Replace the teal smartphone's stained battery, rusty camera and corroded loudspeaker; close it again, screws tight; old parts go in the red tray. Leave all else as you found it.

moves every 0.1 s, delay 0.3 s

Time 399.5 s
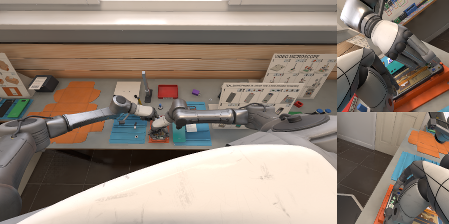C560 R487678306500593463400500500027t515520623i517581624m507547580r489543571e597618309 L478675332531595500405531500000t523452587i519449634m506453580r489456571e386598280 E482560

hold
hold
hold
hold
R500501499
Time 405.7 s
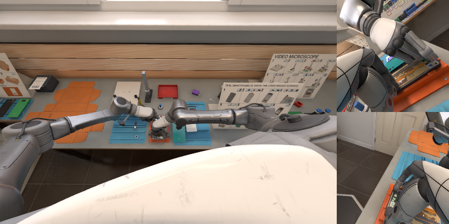C560 R487678307500593462400500500025t515522622i517578624m507548569r489546561e597618310 L478678333532595499405532500000t523452587i518448635m506453580r489456571e387600280 E482560

hold
R500500500
Li499496501
R500499499 Li499498501
R500497500 L500506499
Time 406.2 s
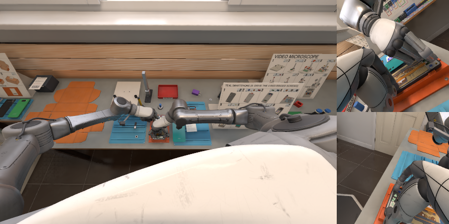C560 R487678307500593462400500500025t515522622i517578624m507548569r489546561e597618310 L478678333532595499405532500000t523452587i519448634m506453580r489456571e387601280 E482560

R501494500 L498503499
R501490501 L493497499i499496501
R501486504500501500500 L487490497
R503484512500505500500 L480484492
R506484521500509500500 L473481485i499500500
R510487534500513500500 L468480475500500501500i500501500
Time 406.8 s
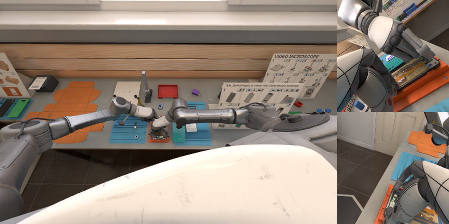C560 R487676307500593462400500500025t515522622i517578624m507548569r489546561e597617310 L476678332532595499405532500000t523452587i518447635m506453580r489456571e386600279 E482560

R513490545500517500500 L466481468500500501500
R515493551500519500500 L468483467
R516494553500520500500t502507499i501493498 L473486470500500500500
R516494555500521500500t502508499i501491498r500501499 L481491477
R515495555501521500500t502510498i501490497m500500499 L488494485
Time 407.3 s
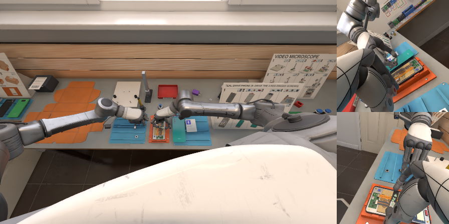C560 R492669324491592463402500522025t515522622i517578624m507548569r489546561e604612311 L461668321530595501405530500000t523452587i519448634m506453580r489456571e368589267 E482560

R510497555501522500500t502511498i501489497 L494497492
R504499554501524499500t502512497i502488496
R497502553500526499500t502513497i502487496
R490504552501527500500
R485506551501527500500
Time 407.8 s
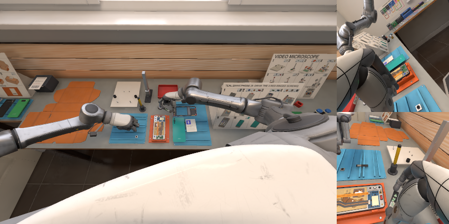C560 R497666353478592468418500557025t515522623i517578624m507548568r489547560e604612311 L453664313530595501405530500000t523452587i519448634m506453580r489456571e362585260 E482560

R483508550501527499500
R484509547502524499500
R487511543502520499500
R491511535502514499500
R495510526502508499500
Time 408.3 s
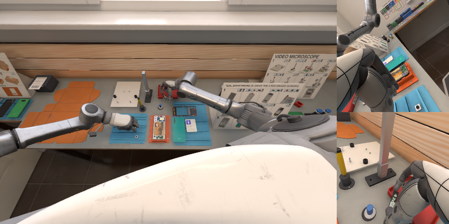C560 R492669379467592479449502586025t515522623i517578624m507548568r489547560e590621310 L453664313530595500405530500000t523452587i519448634m506453580r489456571e363585260 E482560

R498507518502504500500
R499505510501502500500 L501499499
R500503504t502511498i501489497
Rt502507498i501493498
Rt502506498i501494498
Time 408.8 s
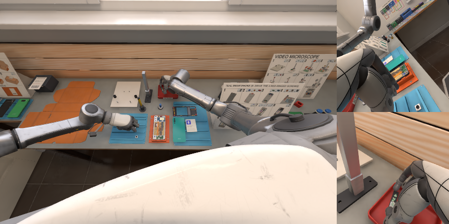C560 R488675396464592487469501595025t515522623i517578624m507548568r489547560e575624314 L453664313530595500405530500000t523452587i519448634m506453580r489456571e363585260 E482560

Rt502506499
R500499499m500500501
Rr500499501
R500500499
R500503499
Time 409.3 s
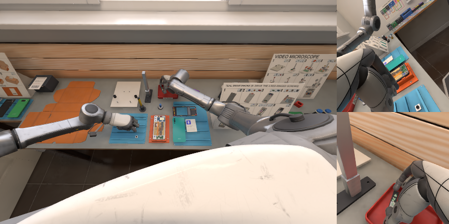C560 R488675397464592488469501595025t515522622i517578624m507548568r489547560e574624314 L453664313530595500405530500000t523452587i519448634m506453580r489456571e363585260 E482560

R500508499500499500500
R500514499501498500500
R499516499
R500516498
R500512499500500500500
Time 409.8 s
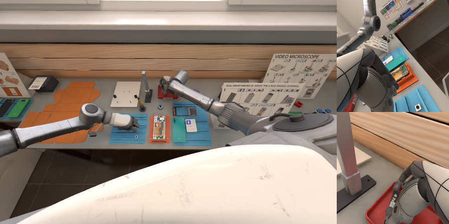C560 R487679397464593488468500595025t515522623i517578624m507548569r489546561e573625313 L453664313530595500405530500000t523452587i519448634m506453580r489456571e363585260 E482560

R500507499
R500503499
hold
hold
hold
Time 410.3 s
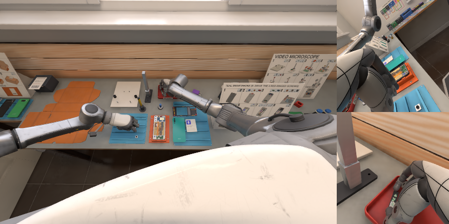C560 R487684397464593487467500595025t515522623i517578624m507548569r489546561e571626312 L453664313530595500405530500000t523452587i519448634m506453580r489456571e363585260 E482560

hold
hold
R501498499
R501498498
hold
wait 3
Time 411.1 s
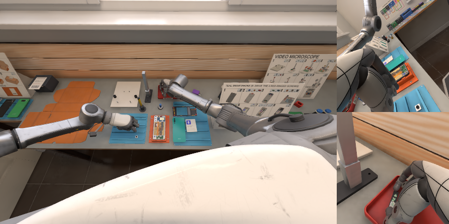C560 R487684397464593488468500595025t515522623i517578624m507548569r489546561e571626312 L453664313530595500405530500000t523452587i519448634m506453580r489456571e363585260 E482560

R501500499
hold
R500501499
hold
R500500499
R501500500
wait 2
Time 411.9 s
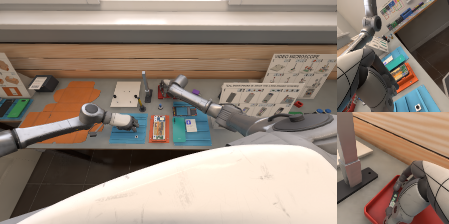C560 R487685397464593488467500595025t515522623i517578624m507548569r489546561e571626312 L453664313530595500405530500000t523452587i519448634m506453580r489456571e363585260 E482560

hold
Rt501503499i500497499
Rt500501500i500499500
Rt500499500i500501500
hold
Rt500498500i500502500
Rt499496501i499505500m500499505r500499504
Rt499495502i499505502m500498508r500498507
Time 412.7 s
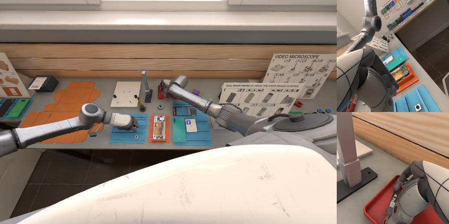C560 R487685397464593488468500595026t515522623i517579624m507548569r489546561e571626312 L453664313530595500405530500000t523452587i519448634m506453580r489456571e363585260 E482560

Rm500499508r500498507
Rm500500506r500499505
Rr500500503
Rm500500502r500500502
hold
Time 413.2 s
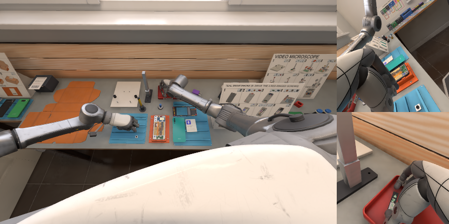C560 R487685397464593488468500595031t514518624i516584626m507547578r489544569e571626312 L453664313530595500405530500000t523452587i519448634m506453580r489456571e363585260 E482560

Rt500498500m500500501r500500501
hold
Rt500498500
Rt500498500i501501500
hold
Rt500502498i500497498
R500498499t501506498i500493498
R500495499t502510499i501491499
R500492499t501510500i501490500
R501487499t501507500i501490500
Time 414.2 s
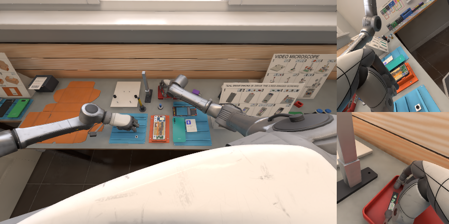C560 R487685397464593487468500595028t515519622i516581624m507547580r489544571e571626312 L453664313530595500405530500000t523452587i519448634m506453580r489456571e363585260 E482560

R501481499i501494500
R502477496500498500500t501504500i501494500
R503475490500495500500t501504500
R506476479500490500500t501505500 L504500500
R509479467499484501500t500501500i500498499 L509501501
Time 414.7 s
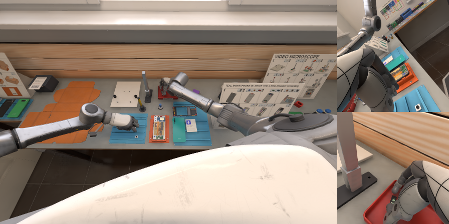C560 R488678396465593487467500594012t516530622i518569624m507547580r489544571e574625313 L453664313530595500405530500000t523452587i519448634m506453580r489456571e363585260 E482560

R512484456499478501500t501511496i502488494m500500498r500500498 L518503503
R515488448499474501500t500501500i500499500m500500501r500499500 L529505505
R514491445498472501500t500505499i500496499m500501500r500500499 L537509507
R510494445498471501500t500497502i499506503m500500501r500500501 L541512507500501500500
R502496448498471501500 L537514504
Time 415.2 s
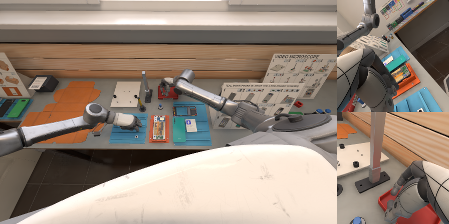C560 R492668378470593478440499580000t518539620i520560621m507547579r489544570e591619312 L460666314530595500405530500000t523452587i519448634m506453580r489456571e366588265 E482560

R494499451498471501500 L528513501
R486502453498471501500 L518511500
R479504455498471501500 L510507499
R478507458498472501500 L504504499
R480509463499475501500 L501501499
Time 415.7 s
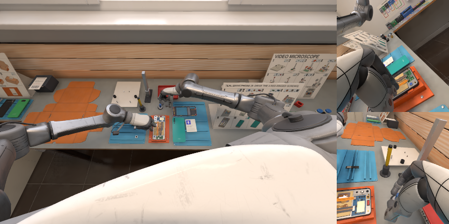C560 R492667351484592465409499541004t517536622i519565624m507547580r489543571e599610316 L476673317530595499405530501000t523452587i519448634m506453580r489456571e377595274 E482560

R484512472499481501500
R489514481499487501500
R495513489499493500500
R498510494500497500500
R500506498
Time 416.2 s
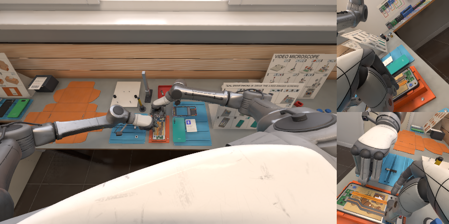C560 R485673335497591460400498503004t517536622i519565624m507547580r489544571e590611322 L478674317530595500405530500000t523452587i519448634m506453580r489456571e378596274 E482560

hold
hold
hold
R499500499t500503500i500496500 L500501499
R499502499t501506498i501494497m500500499r500500499 L500503499
R500504499t500501500i500498500m500501500r500500501 L500504499
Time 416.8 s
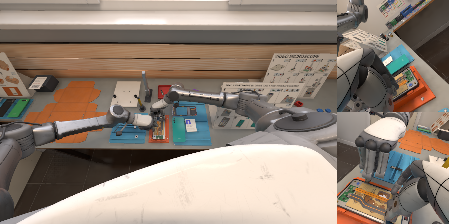C560 R484676334498591459400498500004t517536622i519565624m507547580r489544571e588612321 L478674317530595500405530500000t523452587i519448634m506453580r489456571e378596274 E482560

R500505500t500502499i500497499r500500501 L500504499
R500505500t500508498i501492497m500500498r500500498 L500504499
R499505499t500501500i500499499m500500501r500500499 L500503499
R500504499t499498501i499503501
Ri499504502r500500501
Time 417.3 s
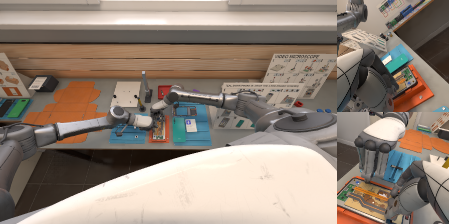C560 R484679334498591459400498500000t518542621i519559622m507547579r489544571e587613321 L478676316530595500405530500000t523452587i519448634m506453580r489456571e379597273 E482560

Rr500500501
hold
hold
hold
R500500499
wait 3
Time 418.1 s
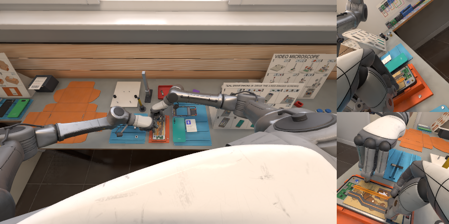C560 R484680334498591459400498501000t518540622i519562624m507547580r489543571e587614321 L478676316530595500405530500000t523452587i519448634m506453580r489456571e379598273 E482560

hold
hold
R500500499
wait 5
R500500499
R500501499i500501501
hold
hold
Rt500503501i500498501
Rt501504501i500496501
Rt500500501i500496500
Rt500502499i500499499
Rt501506498i501496498m500500499r500500499
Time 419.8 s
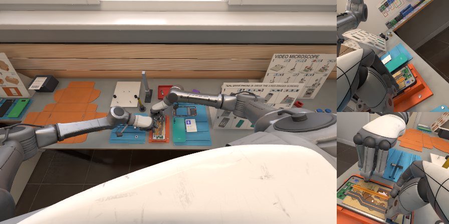C560 R483680334498591460400498501000t518541623i519560624m507547580r489543571e586614321 L478676317530595500405530500000t523452587i519448634m506453580r489456571e379598273 E482560

Rt501510496i501492496m500500496r500500497
Rt501513495i502489494
Rt501513495m500500496r500500497
Rt501513495m500500497r500500497
Rt501512495m500500497r500500497
Rt501512495m500500497r500500497
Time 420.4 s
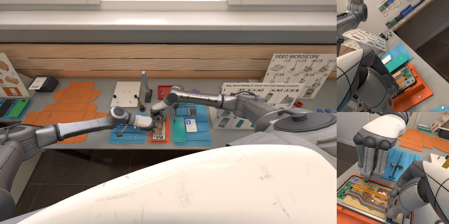C560 R483680334498591460400498500000t518542622i519558623m507547577r489543568e586614321 L478676317530595500405530500000t523452587i519448634m506453580r489456571e379598273 E482560

Rt501512495m500500497r500501497
R500501499t501512495m500500497r500501497
Rt501512495m500500497r500501497
Rt501512495m500500497r500501498
Rt501512495m500501497
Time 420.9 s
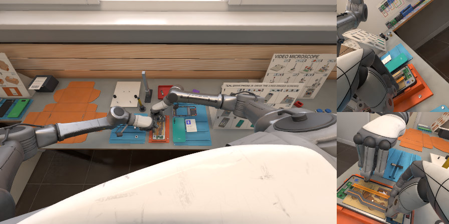C560 R483680334498591460400498501000t518542622i519558623m507548572r489544564e586614321 L478676317530595500405530500000t523452587i519448634m506453580r489456571e379598273 E482560

Rt501512495r500501499
Rt501512495r500501499
Rt501512495
R500499499t501512495
Rt501512495
Rt501512495
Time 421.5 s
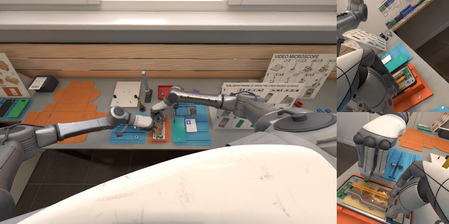C560 R483680334498591460400498501000t518542622i519558623m507549568r489546560e586614321 L478676317530595500405530500000t523452587i519448634m506453580r489456571e379598273 E482560

Rt501512495
Rt500507498i501494497
Rt500501500i500499500
Rt500499500i500501500
hold
Rt500498500i500502500
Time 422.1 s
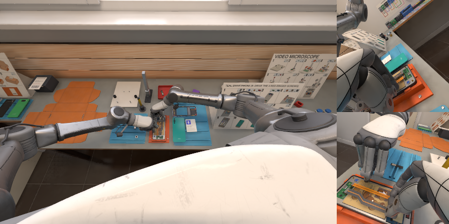C560 R484680334498591460400498501000t518542622i519558624m507549568r489546560e586614321 L478676317530595500405530500000t523452587i519448634m506453580r489456571e379598273 E482560

hold
Rt499496500i499504500
Rt499495500
hold
Ri500502500
Rt500498500
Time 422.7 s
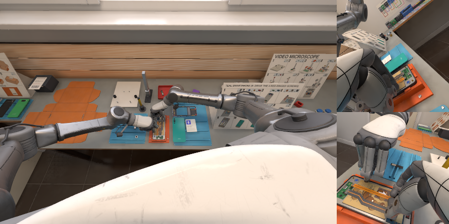C560 R484680334498591459400498501000t518540622i519560623m507549568r489546560e586614321 L478676317530595500405530500000t523452587i519448634m506453580r489456571e379598273 E482560

hold
Rt500499500
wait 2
Rt499495500i499504500m500499505r500498504 L500498499
R501499499t499491500i499508500m500499506r500497507 L499495499
R502497499501500500500t498486500i498513501m499500506r500498508 L495491499
R503495500502500499500t498486500i498513500m499500507r500499506 L490488499
R506494501504500499500t498488500i499506500r500500504 L483485499
R507493502506500499500t499496500i500501500m500499505 L477483497
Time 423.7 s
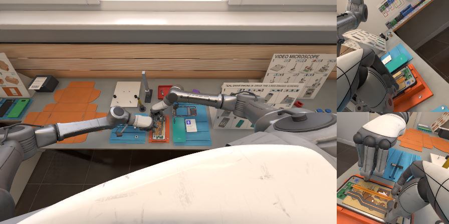C560 R484680334498591459400498501008t517533622i518567623m507547572r489544564e587614321 L478676316530595500405530501000t523452587i519448634m506453580r489456571e378597273 E482560

R508494502507499499500t500504501i500498501 L469482494
R509495502507499499500t501506501i500498500m500500501 L465482493
R508496502507500499500i500499500 L466484493500499499500
R506496502506500499500 L470487493
R505497501504499499500 L478491493
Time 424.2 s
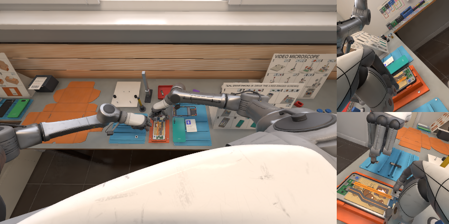C560 R487677336500595468400500500023t515522622i517577624m507547580r489543571e591612320 L465667315530595500405530500000t523452587i519448634m506453580r489456571e368588267 E482560

R504498501 L487493496
R502499500501500500500 L494497498
hold
hold
hold
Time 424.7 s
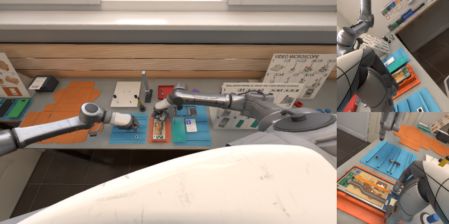C560 R490676337502597475400502499020t515525622i517576624m506547580r489543571e594611320 L454662313531595501405531500000t523452587i519448634m506453580r489456571e362584260 E482560

R501501499t501504500i501496500 L501499499
R501502499t500504499i500496499
R500504499500500499500t501513497i502487496m500500498r500500498
R500505500t500501500i500499500m500500501r500500501
R501506500m500500501r500500501
R501505500
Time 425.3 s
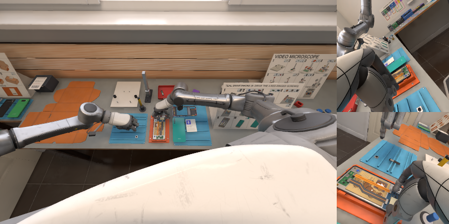C560 R490677337502597476400501500016t516528622i518573623m506547580r489543571e594611320 L453662313531595500405531500000t523452587i519448634m506453580r489456571e362584260 E482560

R500503499
R500501499
hold
R501500499
hold
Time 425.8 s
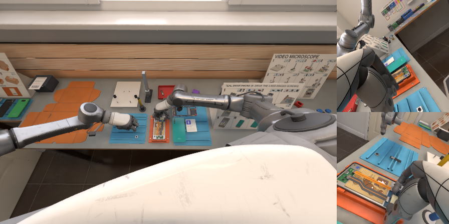C560 R490680337502597476400502499014t516529622i518572623m507547580r489543571e593612319 L453662313531595500405531500000t523452587i519448634m506453580r489456571e362584260 E482560

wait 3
R500501499
hold
Ri499501501
hold
hold
Ri499502501
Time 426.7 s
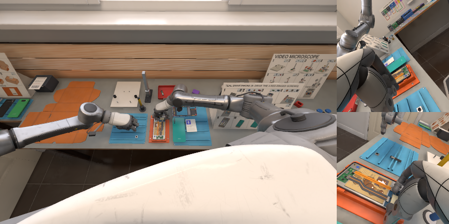C560 R490680337502597476400502499014t516529622i518572623m507547580r489543571e593612319 L453662313531595500405531500000t523452587i519448634m506453580r489456571e362584260 E482560

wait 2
Rt500504500i500498501
Rt501505500i501496501
Rt501505500
Rt500500499i500495500
Rt500502499i499499499
Rt501506498i501495497m500500499r500500499
Rt501512497i501491496m500500496r500500497
Rt501514496i502488495
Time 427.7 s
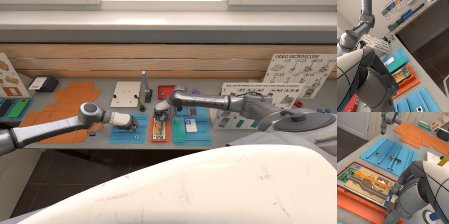C560 R490680337502597476400502500011t516531622i518568624m507547580r489543571e593612319 L453662313531595500405531500000t523452587i519448634m506453580r489456571e362584260 E482560

Rt501514496m500500497r500500497
R501501499t501514496m500500497r500500497
Rt501513496m500500497r500500497
Rt501513496m500500497r500500497
Rt501513496m500500497r500501497
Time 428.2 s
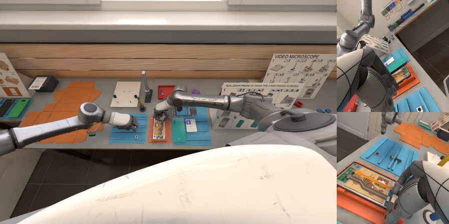C560 R490680337502597476400502499010t516531622i518569623m507547575r489543567e593612319 L453662313531595500405531500000t523452587i519448634m506453580r489456571e362584260 E482560

Rt501513496m500500497r500501497
R500500499t501513496m500500497r500501497
Rt501513496m500501497r500501498
Rt501513496r500501498
Rt501513496m500501498r500501499
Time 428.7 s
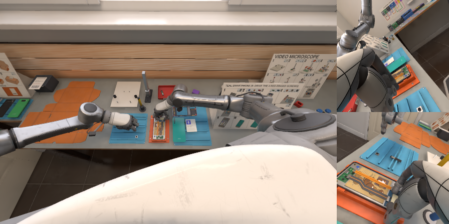C560 R490680337502597476400502500010t517531622i518569623m507547571r489544563e593612319 L453662313531595500405531500000t523452587i519448634m506453580r489456571e362584260 E482560

Rt501513496r500501499
Rt501513496
Rt501513496
R500499499t501513496
Rt501513496
R501499500t501513496
R501497500t501513496
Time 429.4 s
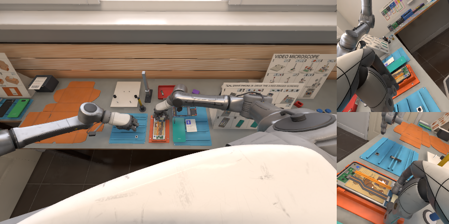C560 R490680337502597476400502499011t516531622i518569624m507548567r489546560e593612319 L453662313531595500405531500000t523452587i519448634m506453580r489456571e362584260 E482560

R501494499t501513496
R500492499t501513496
R500491499t501513496
R500492499t501513496
R501493499t501513496
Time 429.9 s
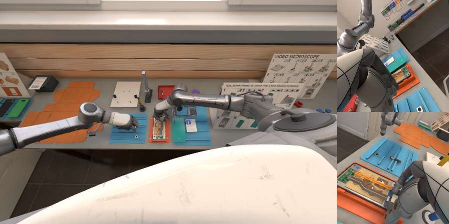C560 R490679337502597476400502500011t517532622i518569624m507548567r489546560e593612319 L453662313531595500405531500000t523452587i519448634m506453580r489456571e362584260 E482560

R501495499t500513496
R500497499t500513496
Rt500513496
Rt500513496
Rt500513496
